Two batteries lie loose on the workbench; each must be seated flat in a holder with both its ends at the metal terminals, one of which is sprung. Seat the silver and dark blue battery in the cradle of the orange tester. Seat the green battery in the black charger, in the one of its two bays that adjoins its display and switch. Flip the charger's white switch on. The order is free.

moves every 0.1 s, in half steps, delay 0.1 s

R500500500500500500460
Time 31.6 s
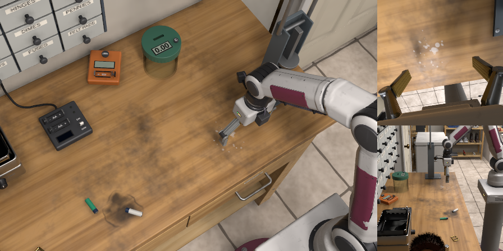C564 R563811403500600500583500556144

R491494494500500500460
R476486487502500502460
R454480474504500503460
R434480462505498503460
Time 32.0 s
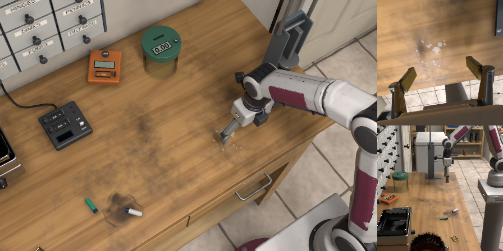C564 R562810402500600500583500556122

R414484450505498505460
R402488441507498507460
R394492438509498508460
R391494435509496508460
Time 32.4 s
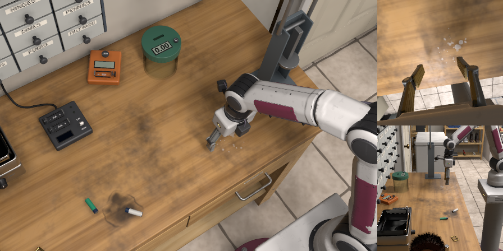C564 R548807394497600504582500557083

R389496435508496510468
R391496435510496510500
R391496435510496510500
R391498435510496510500
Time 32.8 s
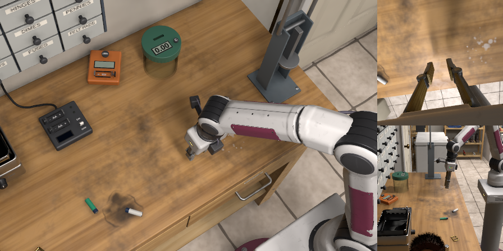C564 R526806381492599511581500559032

R389500435510496510500
R389502435510496510500
R389502435510496510500
R391504435510496510500
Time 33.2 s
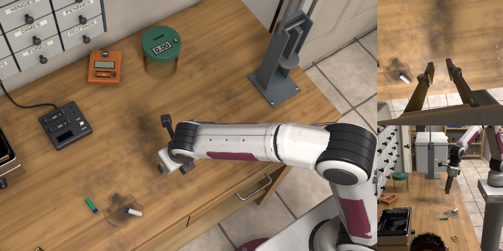C564 R509806371487598517580500560032

R391504435510498510500
R391506435510498510500
R391506435510498510500
R391508435510496510500
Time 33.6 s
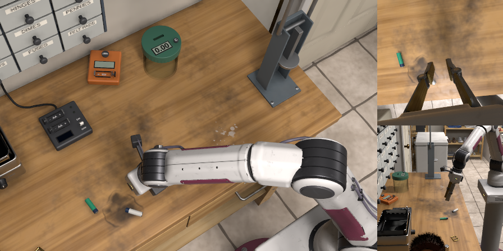C564 R486807358482595524579500561032

R398510440509496508500
R409512447507496507500
R427512459505498505500
R443512468
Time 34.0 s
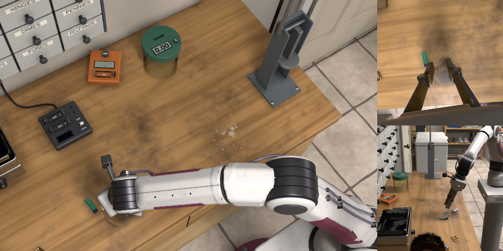C564 R469809348477593528578500563032

R463508480
R482504490502500502500
hold
hold
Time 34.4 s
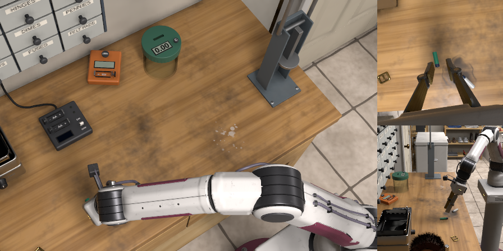C564 R462810344476593530578500563032

hold
R494512499
R488522498
R483530494
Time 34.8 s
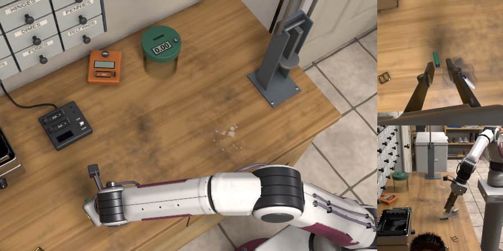C564 R462811344476592530578500563032

R482530496
R486530499
R489530504
R490528508
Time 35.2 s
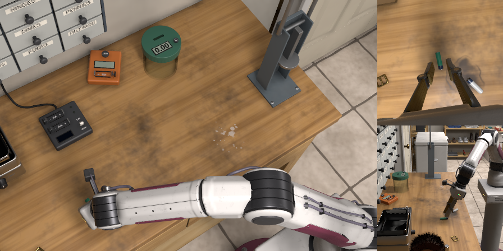C564 R459817344476592530578500563032

R492528509
R494524509
R495518505
R497510504
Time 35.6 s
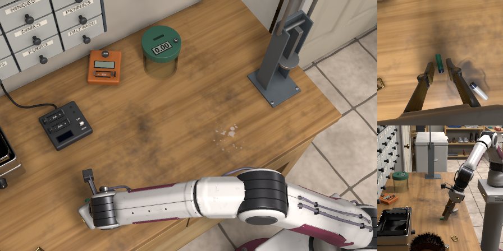C564 R458821345476592530578500563032

R500504502
hold
hold
hold
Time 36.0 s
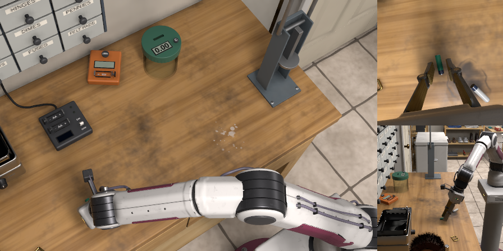C564 R458822346476592530578500563032

R500500500500500500476
hold
hold
hold
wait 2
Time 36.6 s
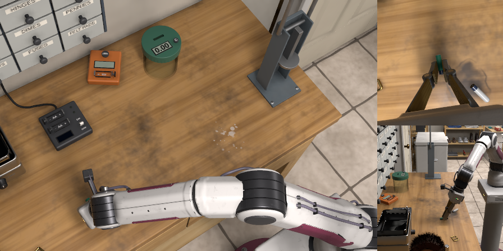C564 R458822346476592530578500563012

R500496500
R500478500500498500495
R497454504500494500500
R492432519502478498500
R484422540502462498500
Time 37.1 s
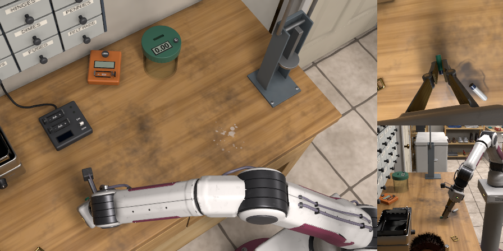C564 R457819346476592530577500564012

R475432562504450499500
R466450577506444499500
R462466584510440500500
R462476584512438502500
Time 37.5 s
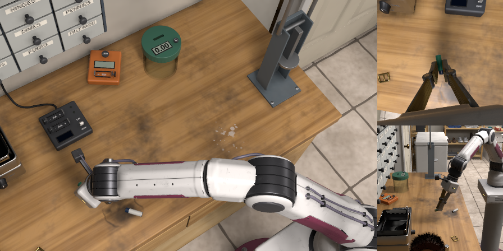C564 R454808353470592525561498580012

R465482583513440505500
R467488581513440505500
R465494581515440505500
R465496583517440506500
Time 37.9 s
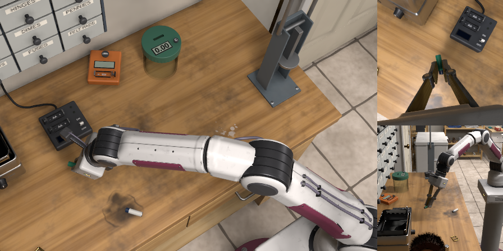C564 R447803370460590518523491597012

R462500584519440508500
R462502588520440510500
R461506590520440510500
R461510590520444510500
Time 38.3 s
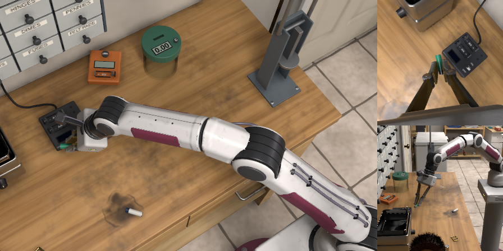C564 R441803385452587511487481597012

R462514588520450510500
R465516581518458512500
R472516566514468509500
R481514545509480506500
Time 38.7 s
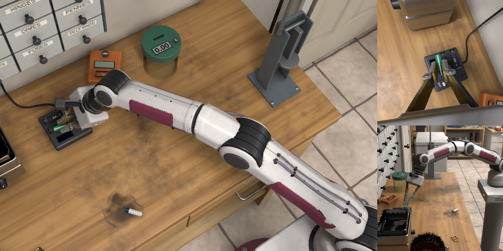C564 R434805401445583504459468585012

R489510524505490503500
hold
R498500502
hold
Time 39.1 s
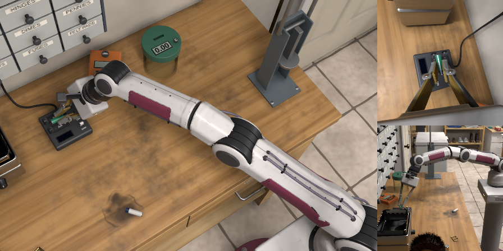C564 R432807407442582502452464580012

hold
R495506495495498505500
R491512492490496510500
R493518494490498510500
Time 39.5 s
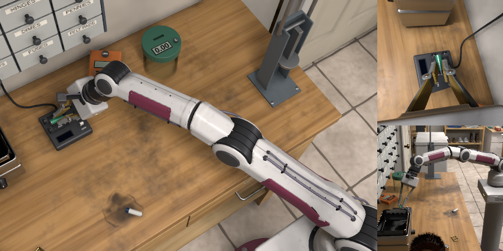C564 R431807406442581502452464580012

R496518499
R500516500
R500516500
R500516500
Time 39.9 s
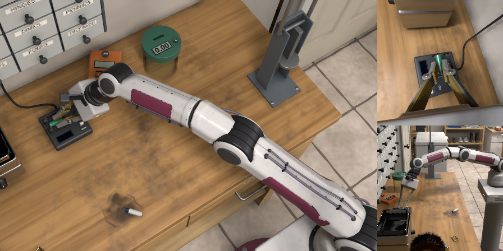C564 R431810406438579498453465581012

R500516500
R500516500
R500514500
R500510500
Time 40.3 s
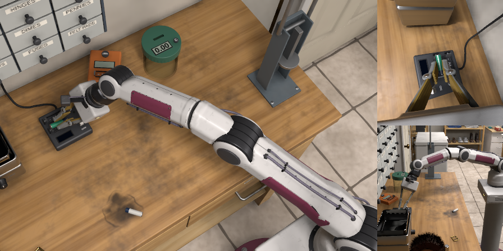C564 R431813406438578498453465581012

hold
hold
hold
R502502500
hold
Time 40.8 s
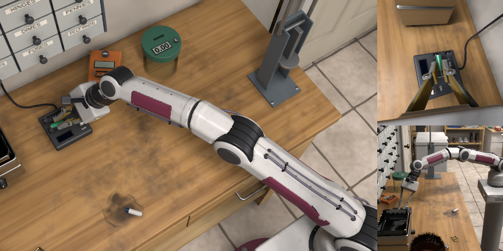C564 R430814406438578497453465581012

R502500500
hold
hold
hold
